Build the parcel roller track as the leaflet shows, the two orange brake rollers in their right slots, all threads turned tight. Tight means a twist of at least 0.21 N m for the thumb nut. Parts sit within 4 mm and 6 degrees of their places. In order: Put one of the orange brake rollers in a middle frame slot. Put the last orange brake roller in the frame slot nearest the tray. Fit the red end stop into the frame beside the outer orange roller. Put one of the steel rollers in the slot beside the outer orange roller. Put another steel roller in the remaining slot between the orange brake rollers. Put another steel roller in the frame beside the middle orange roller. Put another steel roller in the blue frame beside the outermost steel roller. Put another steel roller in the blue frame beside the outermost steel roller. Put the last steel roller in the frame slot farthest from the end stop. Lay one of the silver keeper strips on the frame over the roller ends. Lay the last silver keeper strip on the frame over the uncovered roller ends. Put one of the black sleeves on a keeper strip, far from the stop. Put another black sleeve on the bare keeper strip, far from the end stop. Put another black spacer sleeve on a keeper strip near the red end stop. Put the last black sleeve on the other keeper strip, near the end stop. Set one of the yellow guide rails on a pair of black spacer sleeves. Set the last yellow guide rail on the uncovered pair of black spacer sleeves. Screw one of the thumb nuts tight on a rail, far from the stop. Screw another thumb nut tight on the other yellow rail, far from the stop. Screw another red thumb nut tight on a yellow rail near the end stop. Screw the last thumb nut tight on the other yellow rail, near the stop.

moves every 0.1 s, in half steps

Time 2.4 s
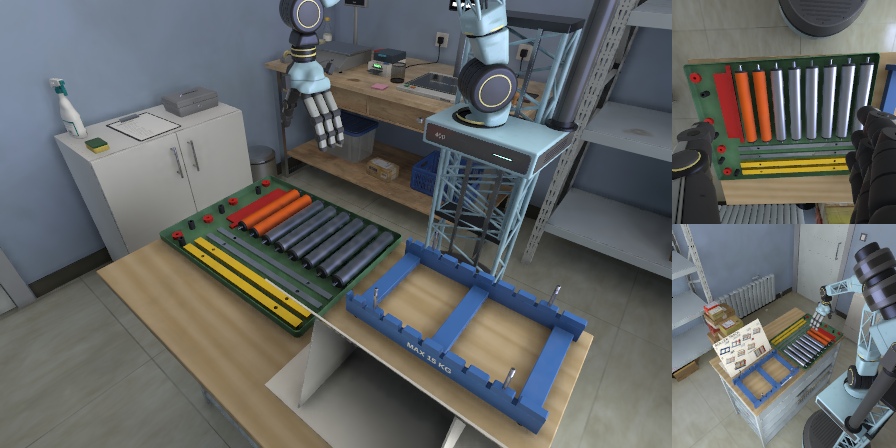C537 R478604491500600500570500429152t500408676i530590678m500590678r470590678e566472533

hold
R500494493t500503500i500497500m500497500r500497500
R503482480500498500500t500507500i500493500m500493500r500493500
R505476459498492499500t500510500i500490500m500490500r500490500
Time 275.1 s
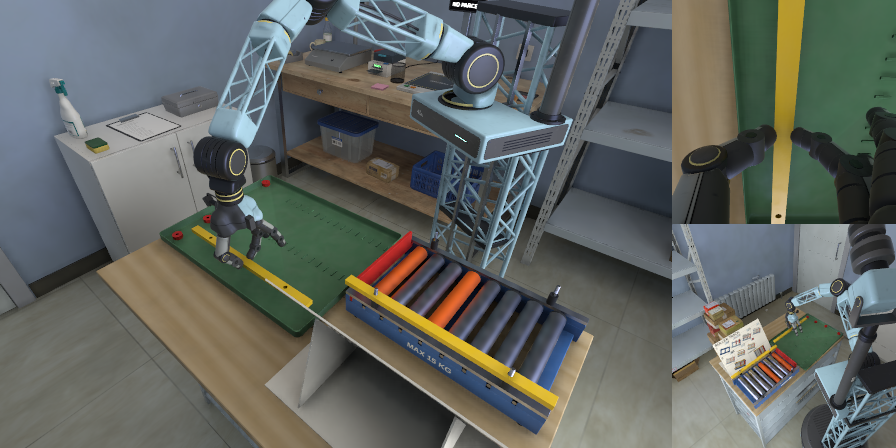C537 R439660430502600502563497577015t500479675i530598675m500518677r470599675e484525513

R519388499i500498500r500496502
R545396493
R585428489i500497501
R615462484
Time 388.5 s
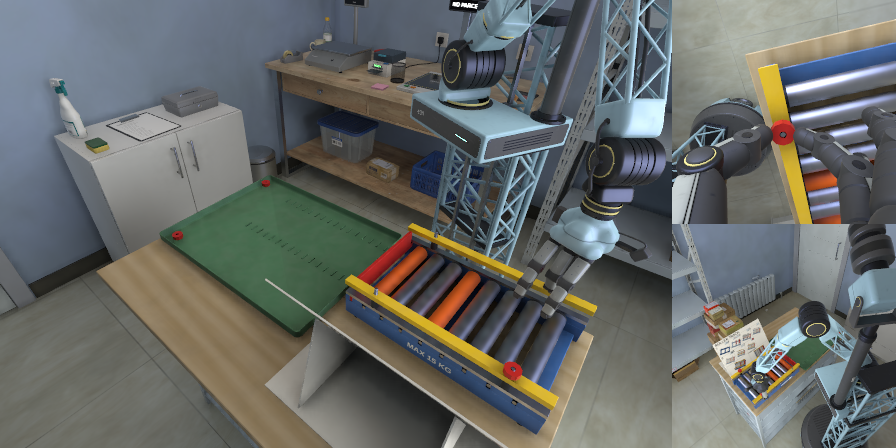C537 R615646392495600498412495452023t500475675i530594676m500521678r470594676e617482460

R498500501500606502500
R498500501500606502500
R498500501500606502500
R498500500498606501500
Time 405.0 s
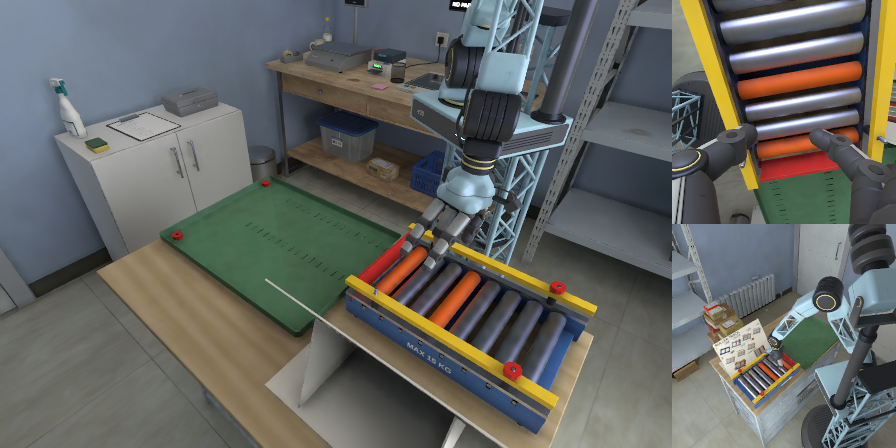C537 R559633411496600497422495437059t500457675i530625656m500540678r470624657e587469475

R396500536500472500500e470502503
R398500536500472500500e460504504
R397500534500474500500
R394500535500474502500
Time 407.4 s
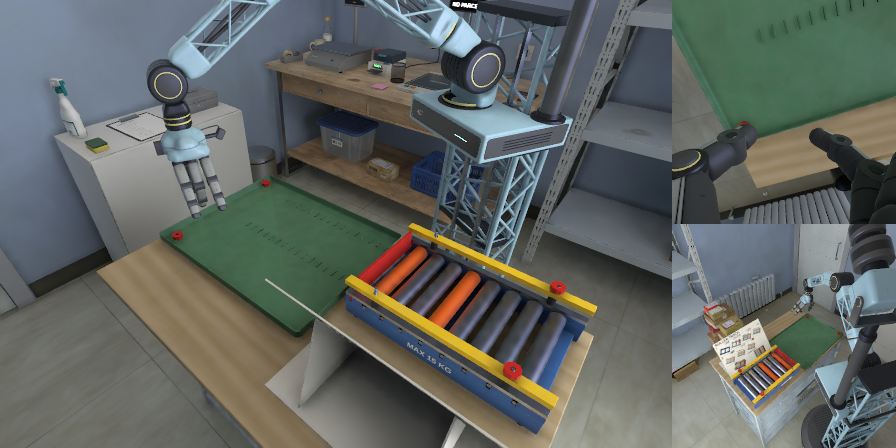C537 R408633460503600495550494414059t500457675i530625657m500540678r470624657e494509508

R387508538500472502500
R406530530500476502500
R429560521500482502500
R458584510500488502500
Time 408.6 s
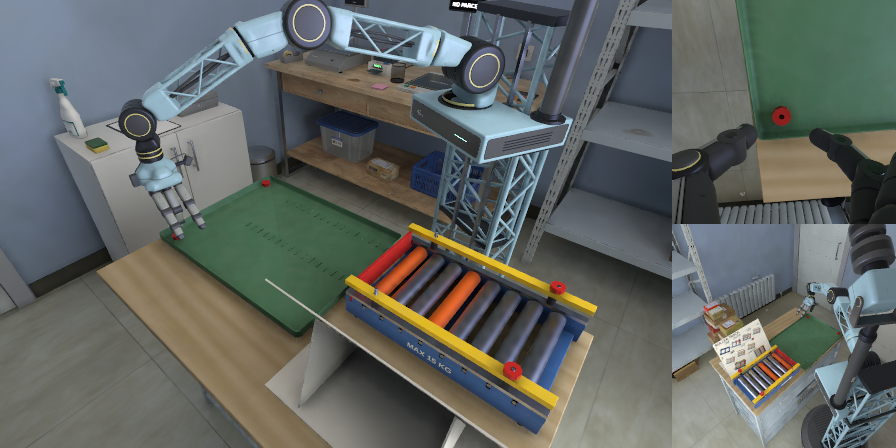C537 R381658469504600496570494429059t500457675i530625657m500540678r470624657e478544510

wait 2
R502502500
hold
R500500500
hold
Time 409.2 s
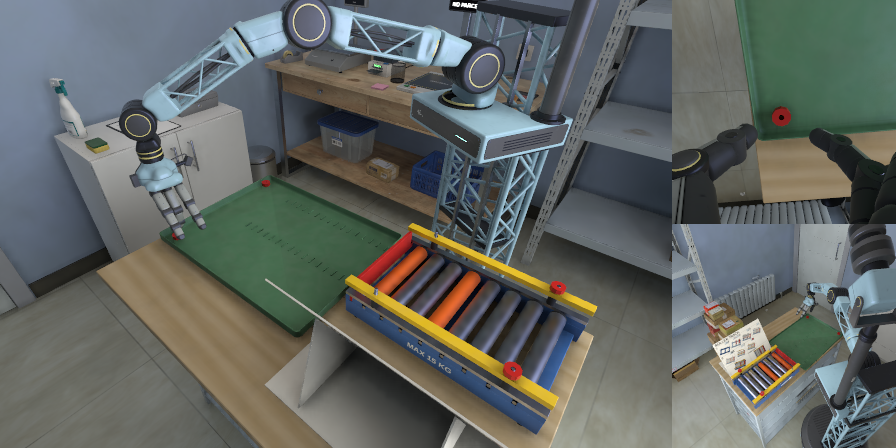C537 R382658469504600496570494429059t500457675i530625657m500540678r470624657e478544510

hold
R511514490501500502500
R519528480505500503500
R523536473505500505500
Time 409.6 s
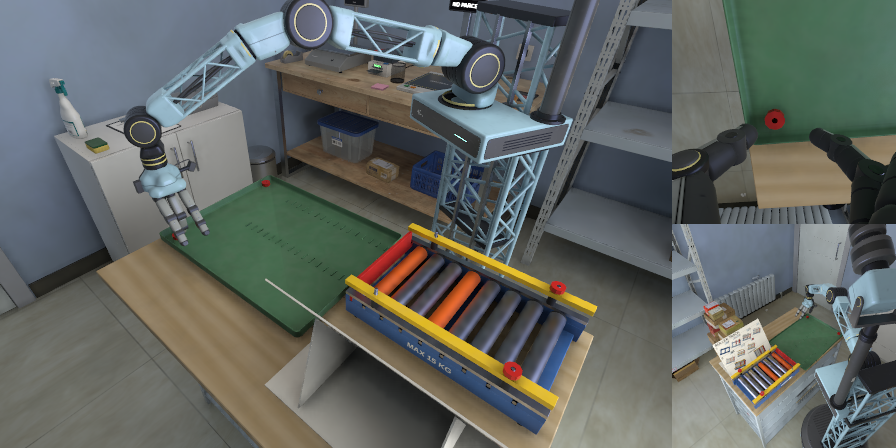C537 R384662466502600498570497428059t500457675i530625657m500540678r470624657e479543508

R523538475505500505500
R516534487
R508528492
R511518490
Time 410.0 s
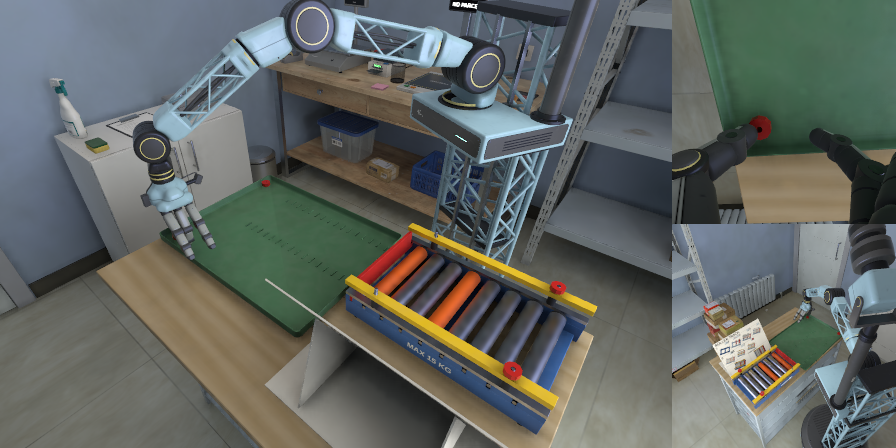C537 R387669464500600500570500428059t500457675i530625657m500540678r470624657e480544504

R517504484
R521500481
R517500482
R506496493500500500500t500501501
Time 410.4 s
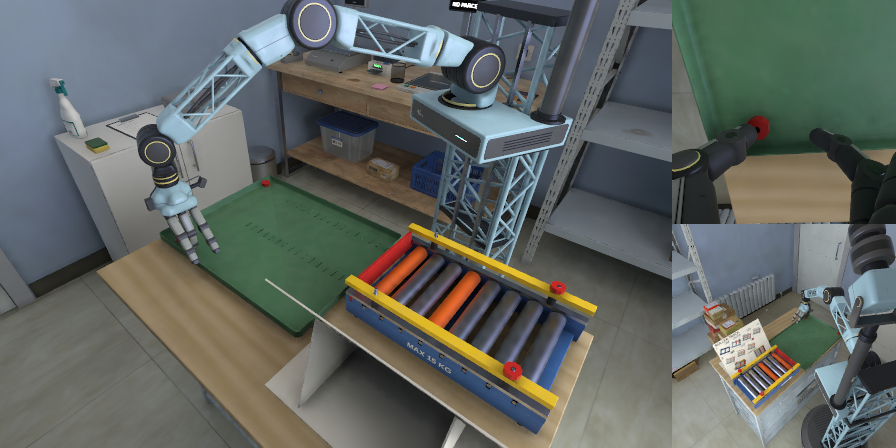C537 R390670460500600500570500428060t500457675i530625657m500540678r470624657e481542502

R494488507t500500501m500499500
R475474525495500495500m500495500
R464464538492500492500t500499500
R473474532m500495500
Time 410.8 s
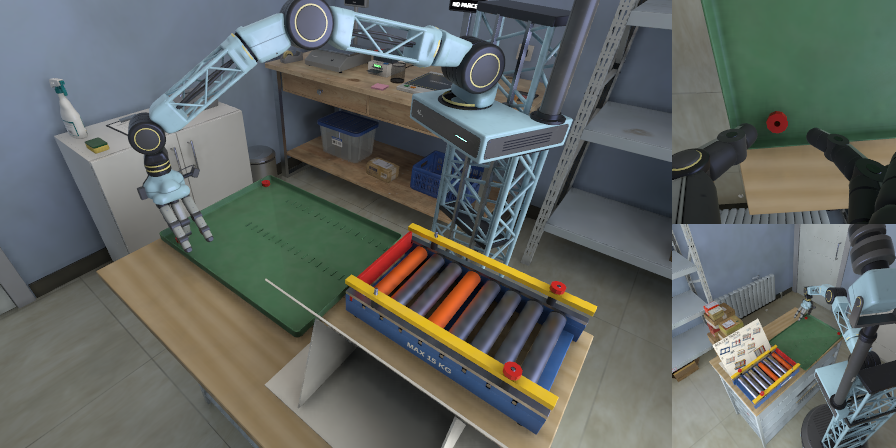C537 R385664465503600497570495428056t500457676i530625657m500536678r470624657e479543507

Rm500495500
Rm500495500
Rt500505499i500499501m500495499r500500501
R498500501t500515497i500496504m500483495r500496504
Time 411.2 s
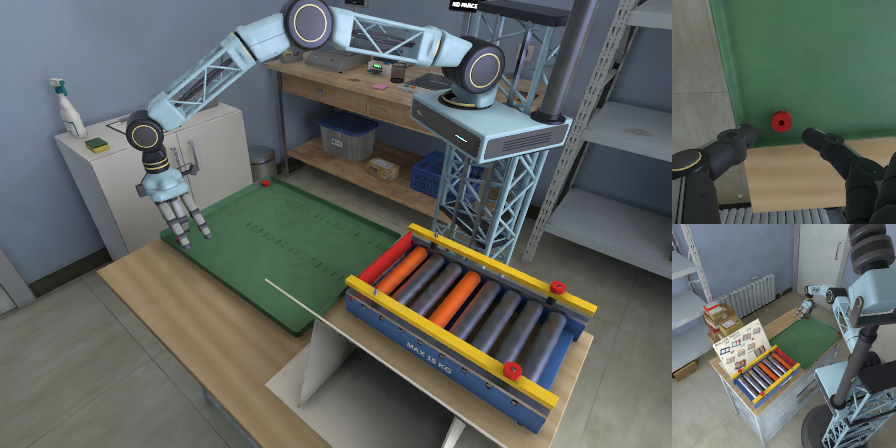C537 R385663466504600496570495429048t500458676i530624657m500530677r470624657e479543508

Rt500503500i500500499m500499500r500501500
Rt500502501i500501499r500501499
Rt500502501m500508503
R500504500500506500500t500507499i500502498m500492498r500499500
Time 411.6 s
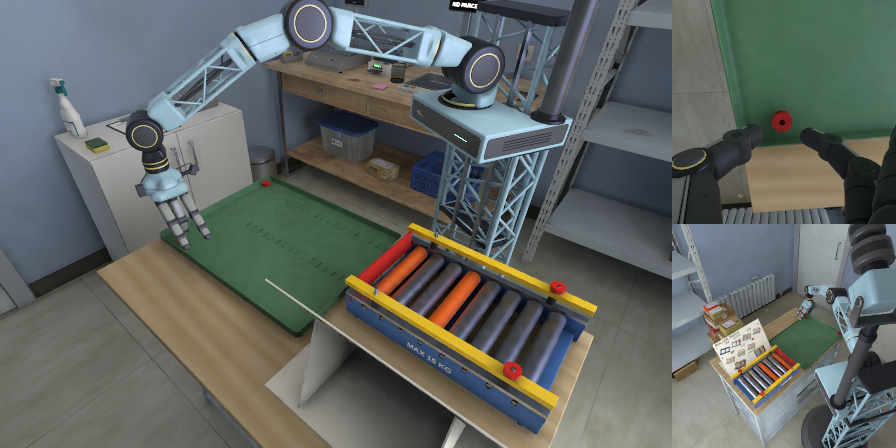C537 R385664466504600496569495428042t500464676i530622659m500529678r470622659e479544508

R500512500500514500500t500516496i500498502m500477492r500497502
R500522500500518500500t500501500i500503497m500503500r500503497
R502528500500514500500t500498501m500511503r500503497
R502530500500508500500i500504496r500504497
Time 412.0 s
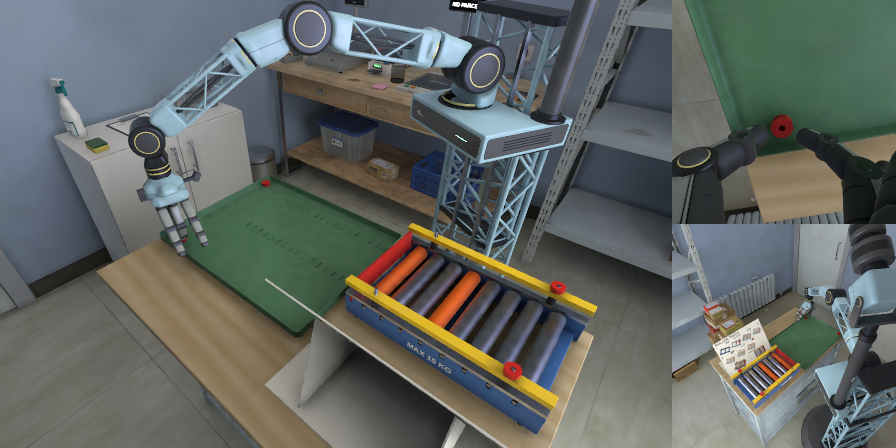C537 R385668465503600496561495421035t500469675i530624658m500527677r470618663e478546507

R500530502
R500522502
Rr500505496
Rr500505495
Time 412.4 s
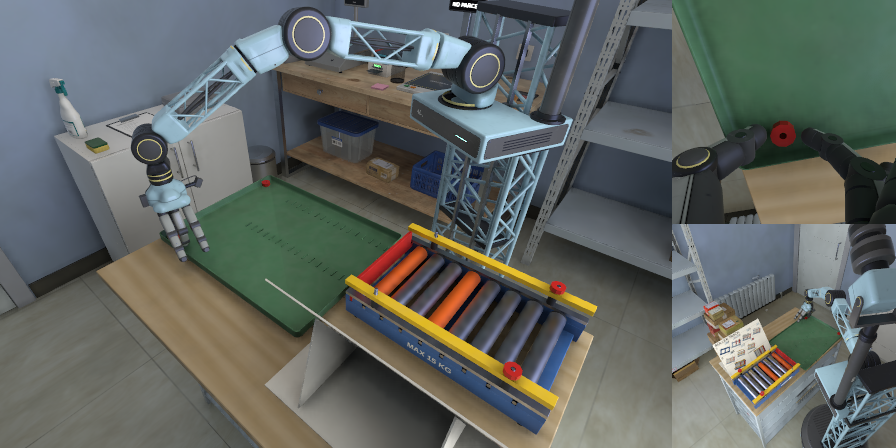C537 R385672466503600496561495421039t500468675i530625657m500530678r470622660e478549507

Rr500504496
Rt500503500m500497500
R500500500t500504500m500495500
hold
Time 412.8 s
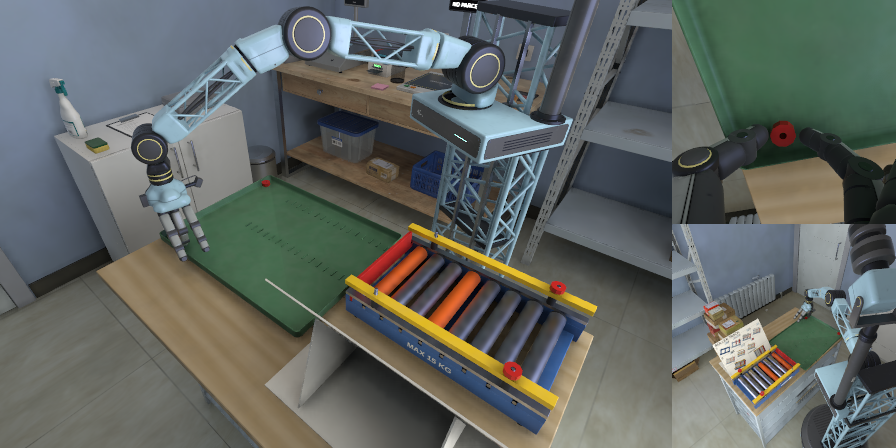C537 R385672466503600496561495421033t500470675i530625657m500527678r470625657e478549507

Rt500504500m500495500
Rt500504500m500496500
Rt500504500m500496500
Rt500504500m500496500
Rt500499500m500499500
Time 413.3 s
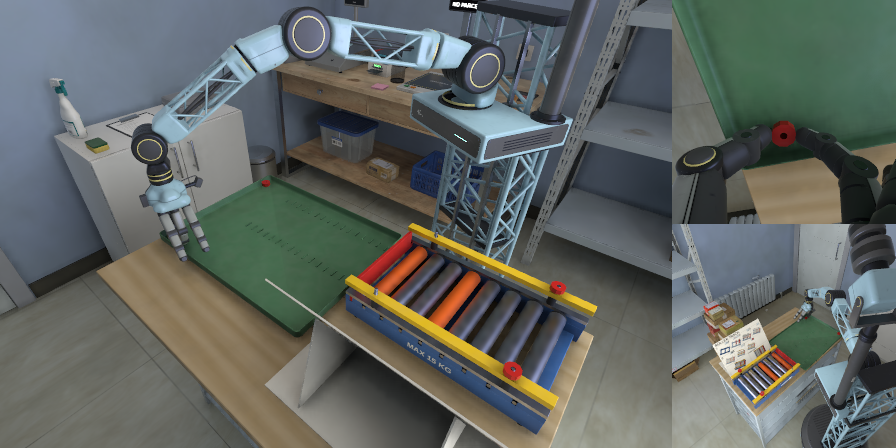C537 R385672466503600496561495421025t500474676i530625657m500523678r470625657e478549507

Rt500509497i500496503m500484494r500496503
Rt500520492i500493506m500469485r500493506
Rt500527488i500492506m500460479r500492506
Rt500527488i500492506m500462480r500492506
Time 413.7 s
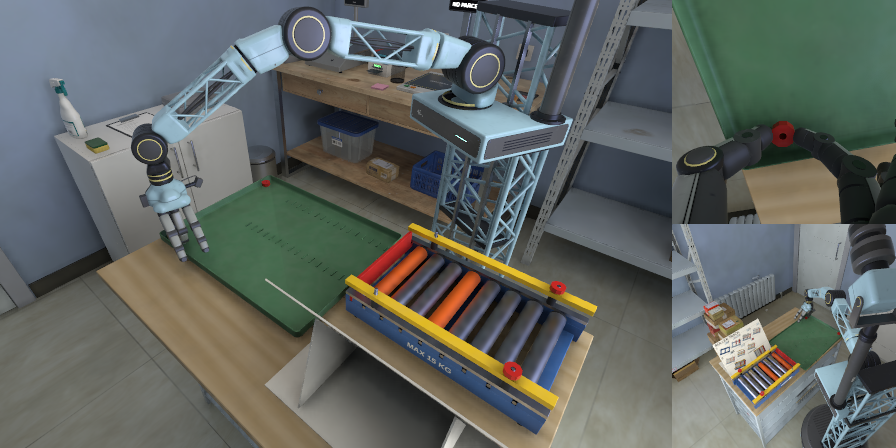C537 R385672466503600496561495421021t500475675i530619662m500520677r470619662e478549507

Ri500492506r500492506
Ri500492505r500492505
Ri500492505r500492505
Ri500492505r500492505
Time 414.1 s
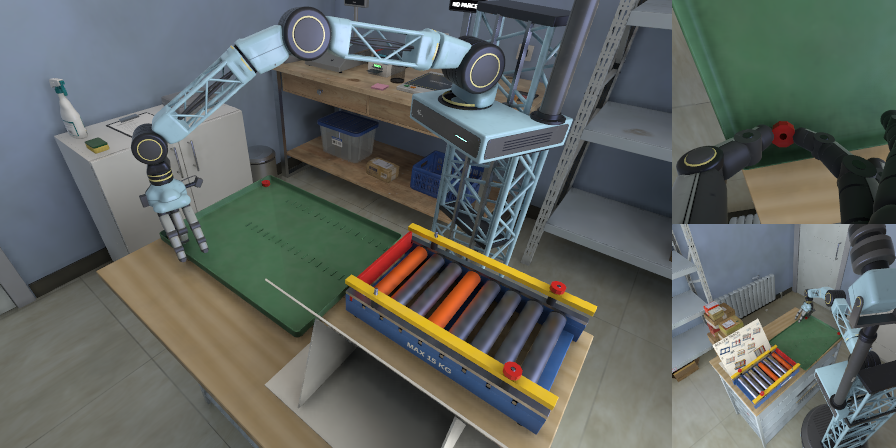C537 R385672466503600496561495421021t500476675i530609668m500520677r470609668e478549507

Ri500492504r500492504
R500488500i500492504r500493504
R500468500i500493504r500493504
R500442500
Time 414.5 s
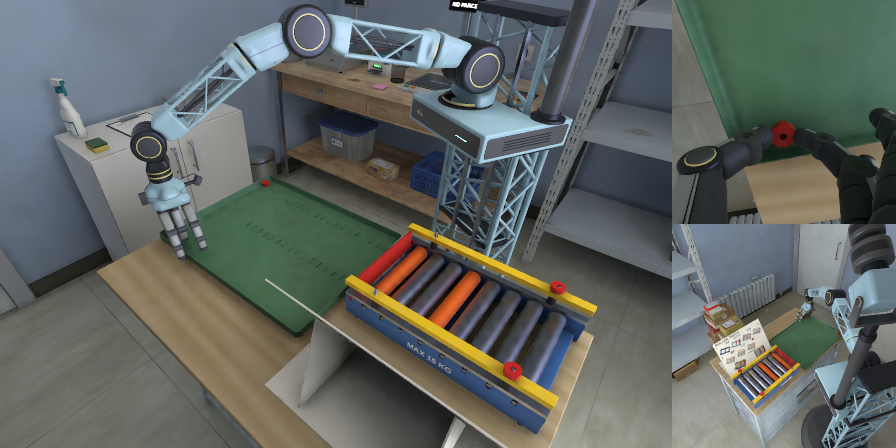C537 R385669466503600496561495421021t500476675i530600673m500520677r470600673e478547507

R500420500i500496503r500494503
R502400500
R504384499e522430502
R522384487500490500500e532420498
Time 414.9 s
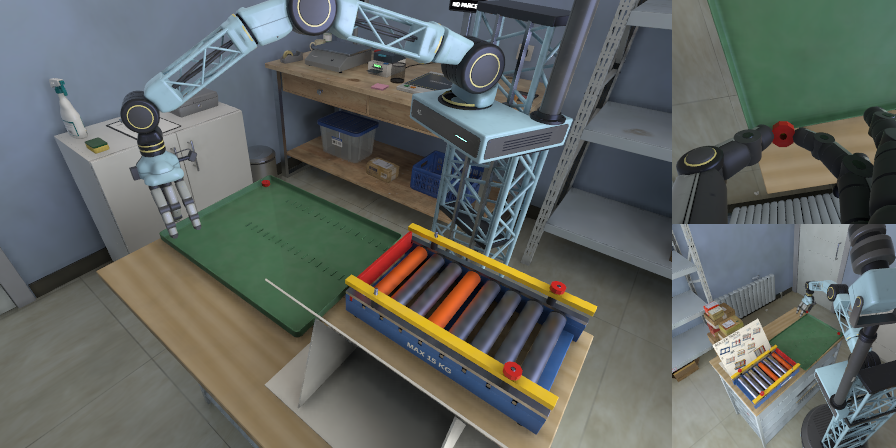C537 R385652466503600496561495421021t500476675i530596676m500520677r470595676e482533508

R554402466500476498500e540412496
R585434451500464498500e545412493
R603468442500456498500
R613492436500452498500
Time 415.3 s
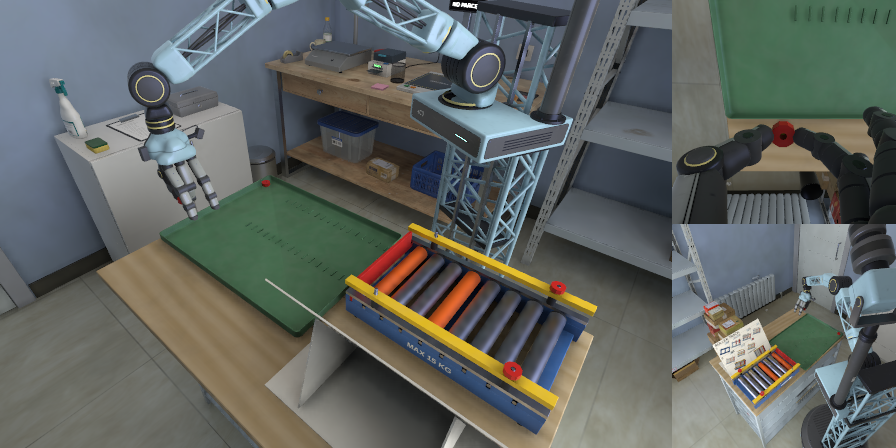C537 R399634458503600496575495435021t500476675i530596676m500520677r470595676e492514507

R614498434500450498500
R613500436500450498500
R613500436500452498500
R614500434500452498500
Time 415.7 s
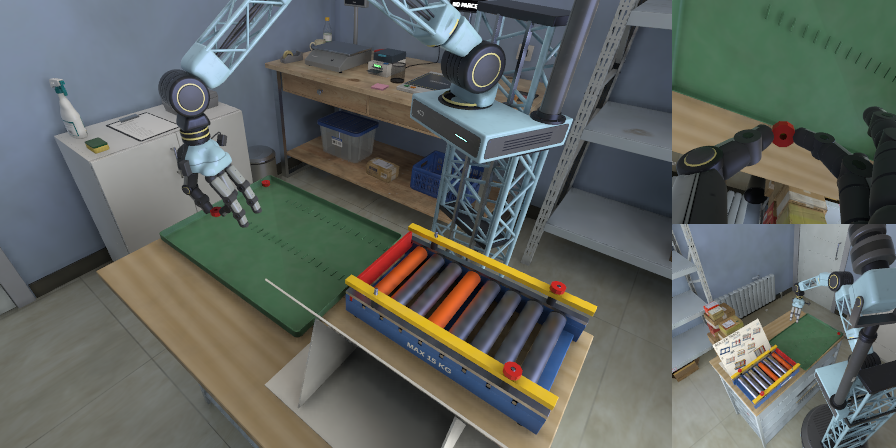C537 R427634442504600499596495471021t500476675i530596676m500520677r470595676e500503504

R614498434500452498500
R614498434499452498500
R615500438500450498500
R613500436500450498500e536476470
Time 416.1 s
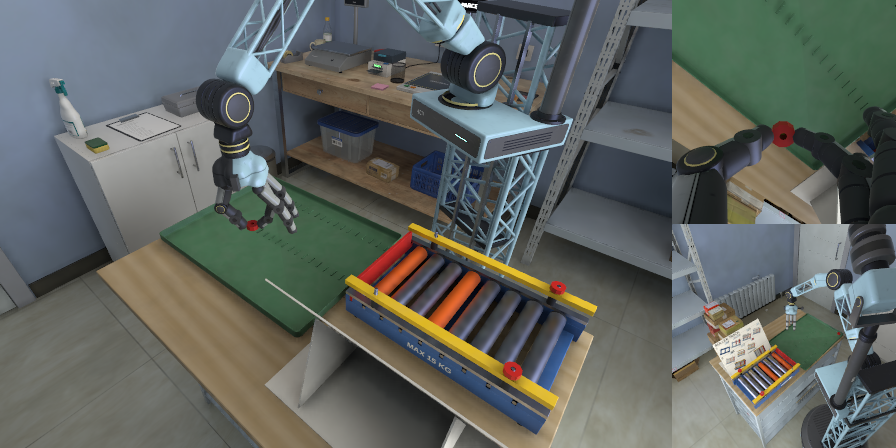C537 R451634428505600500600495508021t500476675i530596676m500520677r470595676e508496499

R614500434500452498500
R614498434500452498500
R613498438500452500500
R613500438498452500500
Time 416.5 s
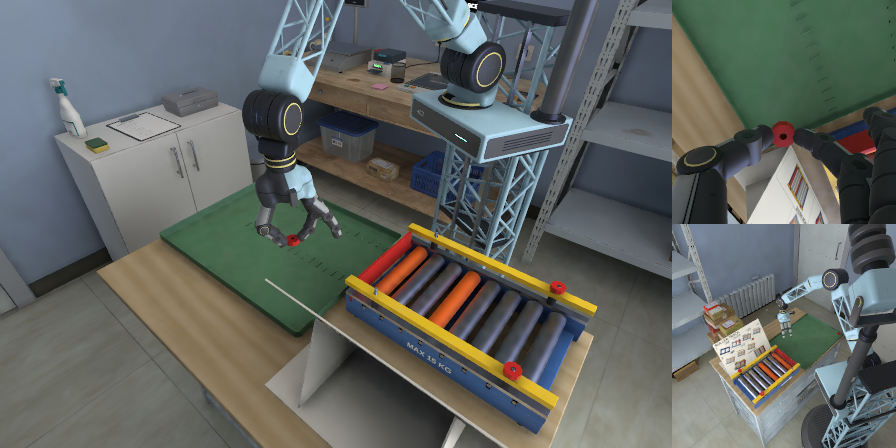C537 R476634414504600503590495544021t500476675i530596676m500520677r470595676e516492492

R615500436499452498500
R613498436500452498500
R611498435500452498500
R604504440500456498500
